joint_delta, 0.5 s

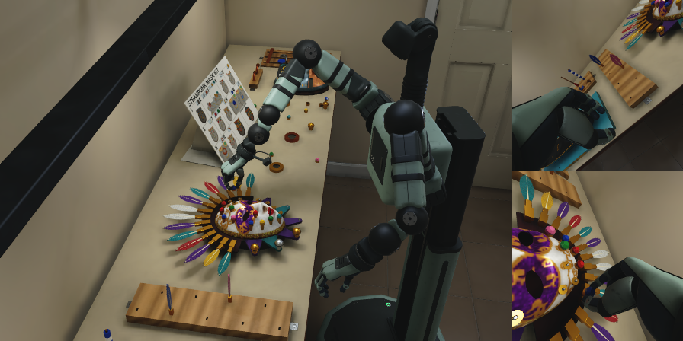R joints 133 15 25 105 17 6 -22, 562 -130 127, 1 0 -100, 97 26 1, 6, tips 13 25 104, 13 49 105, 5 37 54, -8 36 48. L joints 159 9 -70 123 -57 -18 -48, 353 438 240, 0 1 -100, -98 18 0, 27, tips 13 -20 104, 18 -58 105, 3 -59 105, -10 -59 102. Torso joints 769. Base. Camera 615 1317 1249, -7 -80 -59, -99 10 -1

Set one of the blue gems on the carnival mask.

R459467513450482489483494t500506498i501494498m500500500r500500500 L501501499500500499500499t500500500i500500500m500500500r500500501 B500500500
